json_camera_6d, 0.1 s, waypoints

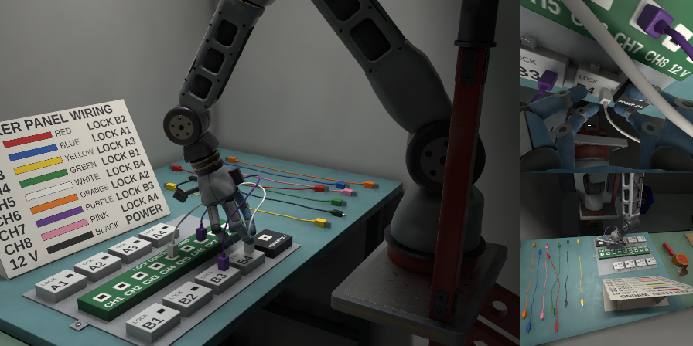R -37 126 1170, 39 88 25, 9 -31 95, 47, tips 18 -31 131, 18 32 130, -18 19 146, -18 -20 147. Base. Camera 533, 1 -95 -31
{"arm": {"position": [-0.037, 0.126, 1.170], "rotation": [-0.914, 0.349, 0.207, 0.094, -0.312, 0.945], "gripper": 0.047, "thumb": [0.018, -0.031, 0.131], "index": [0.018, 0.032, 0.130], "middle": [-0.018, 0.019, 0.146], "ring": [-0.018, -0.020, 0.147]}, "base": [0.000, 0.000, 0.000]}

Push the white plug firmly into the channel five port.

{"arm": {"position": [-0.044, 0.118, 1.165], "rotation": [-0.934, 0.262, 0.242, 0.157, -0.310, 0.938], "gripper": 0.048, "thumb": [0.018, -0.031, 0.131], "index": [0.018, 0.032, 0.130], "middle": [-0.018, 0.019, 0.146], "ring": [-0.018, -0.021, 0.147]}, "base": [0.000, 0.000, -0.001]}
